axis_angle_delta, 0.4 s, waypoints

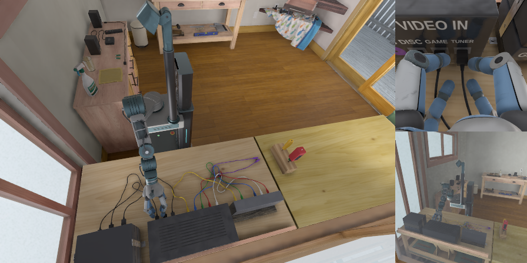R 127 739 69, 2 76 -65, 69 -48 -54, 45, tips 0 -38 160, 29 0 158, 0 27 157, -29 0 157. Base. Camera 34 959 1083, -19 -54 -82, -97 25 7

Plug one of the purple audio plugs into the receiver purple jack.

position: 0.0 -3.4 5.3; rotation: 0.90 -0.11 0.43 0.6; gripper: 3.3; thumb: 0.0 1.2 -0.3; index: -0.2 0.0 -0.1; middle: 0.0 0.0 0.0; ring: 0.3 0.0 0.1
base: 0.0 0.0 -0.1
